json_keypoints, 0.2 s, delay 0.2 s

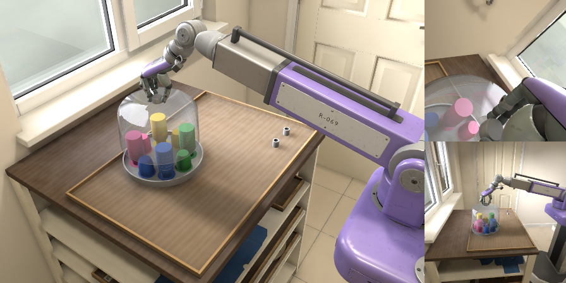R 764 37 253, 3 -1 -100, 93 37 2, 25, tips 16 26 122, 21 65 123, 4 67 123, -13 60 120, -28 61 108. Base. Camera 37 760 856, 47 -64 -61, -82 -57 -3
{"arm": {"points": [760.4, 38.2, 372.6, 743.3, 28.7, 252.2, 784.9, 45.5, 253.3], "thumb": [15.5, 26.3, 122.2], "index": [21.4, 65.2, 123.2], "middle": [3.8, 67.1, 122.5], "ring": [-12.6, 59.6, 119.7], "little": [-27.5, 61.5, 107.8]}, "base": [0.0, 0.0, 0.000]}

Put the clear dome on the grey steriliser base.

{"arm": {"points": [754.7, 38.4, 328.6, 749.0, 31.9, 208.0, 776.3, 42.9, 209.7], "thumb": [18.1, 43.5, 116.9], "index": [20.4, 53.3, 121.2], "middle": [3.8, 65.1, 122.5], "ring": [-12.6, 59.5, 119.7]}, "base": [0.1, 0.1, 0.000]}
